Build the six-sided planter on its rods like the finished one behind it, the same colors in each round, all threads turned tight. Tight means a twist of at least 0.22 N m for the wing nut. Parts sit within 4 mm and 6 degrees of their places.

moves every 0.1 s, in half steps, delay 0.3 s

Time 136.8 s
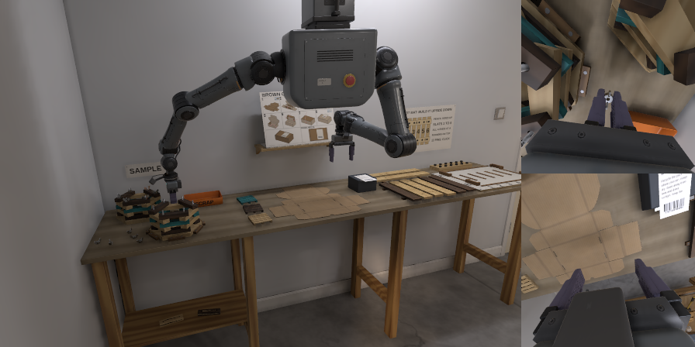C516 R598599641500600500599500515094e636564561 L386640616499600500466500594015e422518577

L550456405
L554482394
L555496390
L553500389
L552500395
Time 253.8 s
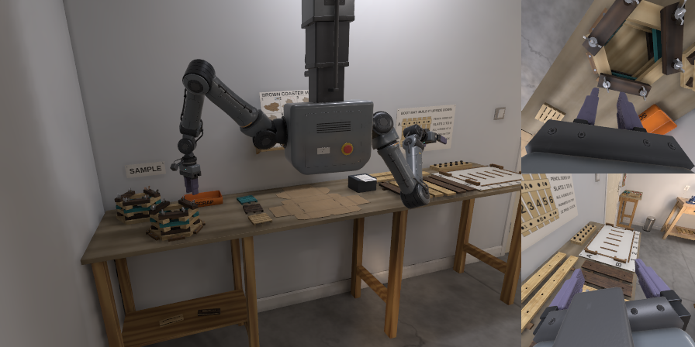C516 R726585661579536549559475423094e659622567 L418612585499600500426499568035e446491537

L506484543
L504492526
L504498511
hold
L500500500
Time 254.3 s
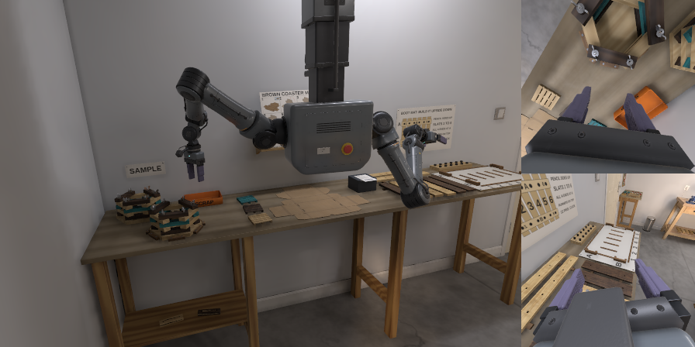C516 R726585661580536549559475423094e659622567 L420603601499600500426500568061e440497537

hold
hold
hold
hold
hold
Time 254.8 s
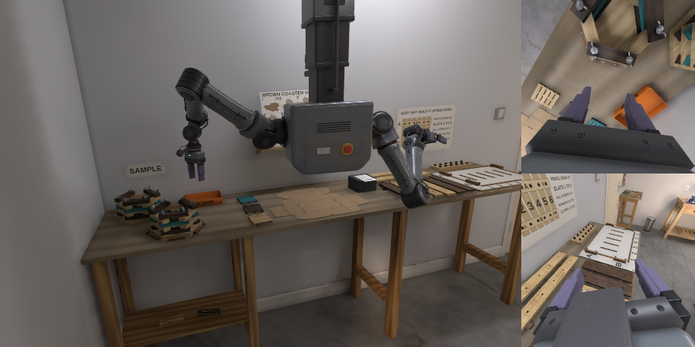C516 R726585661579536549559475423094e659622567 L420603602500600500426500568061e439498538

hold
hold
hold
hold
hold
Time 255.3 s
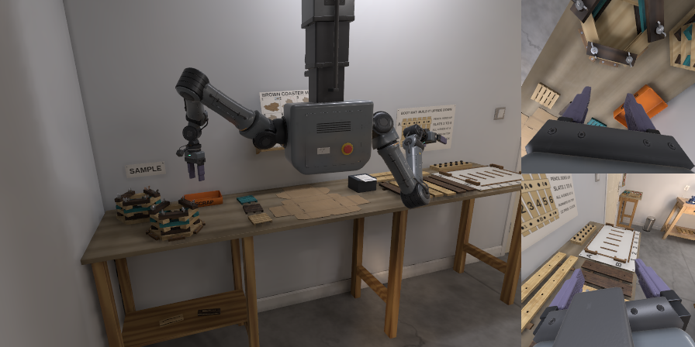C516 R726585661579536549559475423094e659622567 L420603602500600500426500568061e439498538

done
